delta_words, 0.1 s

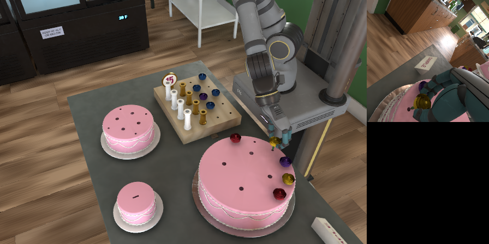R 249 662 591, 0 100 0, 45 0 -89, 23, tips 12 21 104, 21 56 105, 6 57 105. Base. Camera 1571, -1 70 71, 100 2 0

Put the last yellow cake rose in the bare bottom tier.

R down 6 away 1 close 15t502518494i499491498m499491497 B500500500
